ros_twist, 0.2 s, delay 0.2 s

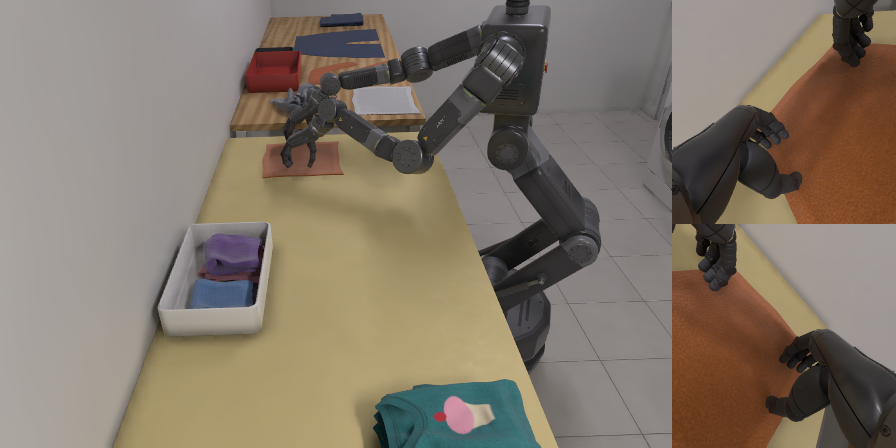R 677 26 31, 7 3 -100, 80 59 7, 49, tips 15 15 125, 21 79 125, 4 79 125, -13 79 122, -27 82 109. L 610 191 30, 7 3 -100, -99 -15 -7, 50, tips 15 -15 124, 21 -79 125, 4 -79 125, -13 -80 122, -28 -82 109. Base. Camera -77 1695 823, 30 -79 -53, -94 -34 -3

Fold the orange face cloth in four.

right_twist: {linear: {x: 0.005, y: 0.000, z: -0.032}, angular: {x: 0.00, y: 0.00, z: 0.00}}
right_gripper: {position: 0.050}
right_thumb: {thumb_x: 0.000, thumb_y: 0.000, thumb_z: 0.000}
right_index: {index_x: 0.000, index_y: 0.000, index_z: 0.000}
right_middle: {middle_x: 0.000, middle_y: 0.000, middle_z: 0.000}
right_ring: {ring_x: 0.000, ring_y: 0.000, ring_z: 0.000}
right_little: {little_x: 0.000, little_y: 0.000, little_z: 0.000}
left_twist: {linear: {x: 0.003, y: -0.002, z: -0.031}, angular: {x: 0.00, y: 0.00, z: 0.00}}
left_gripper: {position: 0.050}
left_thumb: {thumb_x: 0.000, thumb_y: 0.000, thumb_z: 0.000}
left_index: {index_x: 0.000, index_y: 0.000, index_z: 0.000}
left_middle: {middle_x: 0.000, middle_y: 0.000, middle_z: 0.000}
left_ring: {ring_x: 0.000, ring_y: 0.000, ring_z: 0.000}
left_little: {little_x: 0.000, little_y: 0.000, little_z: 0.000}
cmd_vel: {linear: {x: 0.000, y: 0.000}, angular: {z: 0.00}}
